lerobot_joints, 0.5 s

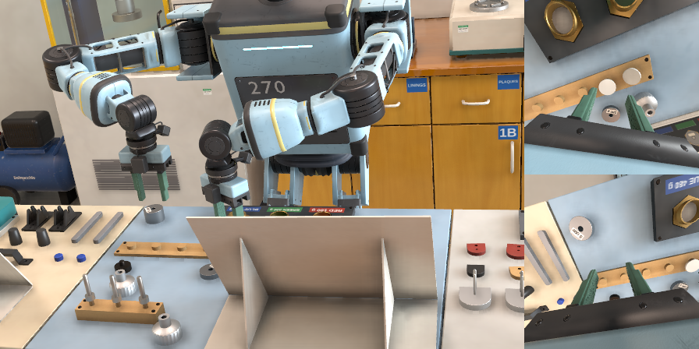R joints 114 63 -106 126 -97 78 -116, 385 -281 110, 0 0 -100, 0 100 0, 50. L joints 103 1 -98 79 -97 81 -133, 465 -64 75, 0 0 -100, 54 84 0, 52. Torso joints 449. Base. Camera 1873 500 862, -87 -29 -41, -27 96 -12
{"right_j1.pos": 114.1, "right_j2.pos": 63.3, "right_j3.pos": -106.2, "right_j4.pos": 126.3, "right_j5.pos": -97.0, "right_j6.pos": 78.1, "right_j7.pos": -116.2, "right_grip.pos": 45, "left_j1.pos": 103.5, "left_j2.pos": 0.9, "left_j3.pos": -97.7, "left_j4.pos": 79.1, "left_j5.pos": -96.5, "left_j6.pos": 81.1, "left_j7.pos": -133.4, "left_grip.pos": 47, "t1.pos": 449.1, "forward.pos": 0.0, "left.pos": 0.0, "turn_left.pos": 0.0}

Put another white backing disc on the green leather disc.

{"right_j1.pos": 114.1, "right_j2.pos": 63.2, "right_j3.pos": -106.2, "right_j4.pos": 126.3, "right_j5.pos": -97.1, "right_j6.pos": 78.2, "right_j7.pos": -115.9, "right_grip.pos": 45, "left_j1.pos": 103.4, "left_j2.pos": -0.5, "left_j3.pos": -97.6, "left_j4.pos": 77.6, "left_j5.pos": -96.6, "left_j6.pos": 81.0, "left_j7.pos": -134.3, "left_grip.pos": 47, "t1.pos": 449.1, "forward.pos": 0.0, "left.pos": 0.1, "turn_left.pos": 0.0}
